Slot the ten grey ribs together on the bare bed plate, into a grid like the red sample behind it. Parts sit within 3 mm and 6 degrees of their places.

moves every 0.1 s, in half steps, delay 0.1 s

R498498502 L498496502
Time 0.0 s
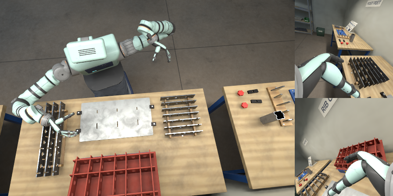C569 R410698290592523532531505405081t513490603i518589604m503590605e309731326 L521704386499555417404476486081t513510603i518411604m503411605e538719462

R499492504 L499492504
R497478506e499480504 L499482506e495482509
R497466506498500498500e497462510 L497468506498500498500e492466517
R497454508e498452512 L495458509e492454519
R497448506e501448510 L497450508e494446515
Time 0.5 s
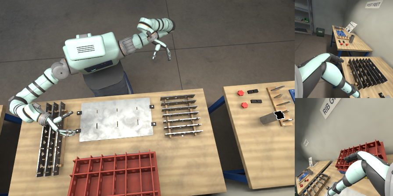C569 R410693290592523531531504405081t513490603i518589604m503590605e308726327 L521700386499555416404477486081t513510603i518411604m503411605e537715464

R498450502e503448508 L499448504e496442513
R498458500e503454510 L500456500e494448513
R498464500e503460508 L500464500e496454513
R500462502e503460508 L498462502498500500500e496454513
R500454502e505454507 L498454502e494448513
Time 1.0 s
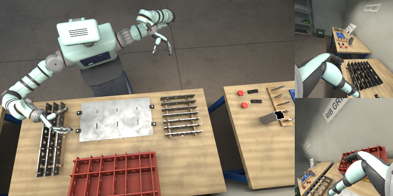C569 R409681291592523532532504405081t513490603i518589604m503590605e309713331 L521688387499555416404477486081t513510603i518411604m503411605e535701468

R498458502e503456508 L501456504e495448511
R498462502e503458510 L500460502e495450511
R500460502e503456510 L498460500e494446513
R500458500e505454507 L498456502e495446511
R498458500e505456507 L500456502e495446509
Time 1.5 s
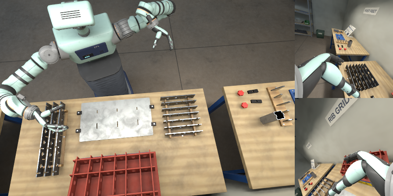C569 R410668291592523532532504405081t513490603i518589604m503590605e309700333 L521675387499554416404477486081t513510603i518411604m503411605e533686472

R500458500e505454507 L500456500502500500500e495446509
R500462498e505458505 L500460500e497452506
R500466500e505464505 L500466500e499458504
R500464500e505460507 L500462500e497454506
R500464500e505458507 L500464500e497452508
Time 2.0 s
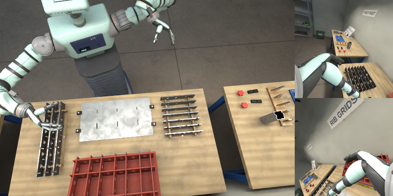C569 R410658290592523532532504405081t513490603i518589604m503590605e310688335 L521664386499555416404477486081t513510603i518411604m503411605e532673474

R500476500500500502500e503464508 L500474502e497460508
R500488498e502478504 L498486502
L500494500500500502500
hold
hold
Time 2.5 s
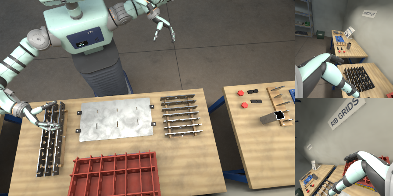C569 R410654290592523532532504405081t513490603i518589604m503590605e311680337 L521660386499555417404476486081t513510603i518411604m503411605e532664476

L498496502
R497494506
R497494506502500500500
R501494504505500495500
R506492501513502488500
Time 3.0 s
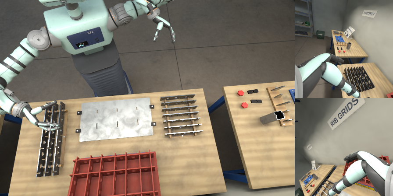C569 R410654290592523532532505405081t513490603i518589604m503590605e311680337 L521660386499555416404476486081t513510603i518411604m503411605e532665475

R512488502522502481500e506506497
R515482504531500474500e506506497 L498496502
R517478504542500466500e509512495
R518476502553500459500e513516492
R518474498563498454500e515520492
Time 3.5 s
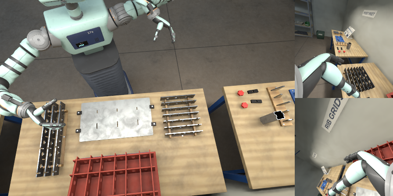C569 R414650290594489533534526410081t513490603i518589604m503590605e312683336 L521660386499555417404476486081t513510603i518411604m503411605e532664476

R513474490572496446500e515524494
R510478483583494441500e515526494
R505486477593492436500e517528494
R500494468600490433500
R495506460606486428500
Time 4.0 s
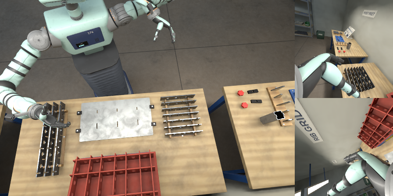C569 R417643284567426501564557448081t513490603i518589604m503590605e316689335 L521660386499555417404476486081t513510603i518411604m503411605e532665475

R492524455611484423500
R492542451613482421500e524534497
R492558453615482419500e524532499
R493574459612484415500e522532499
R495592464610488413500e522532501
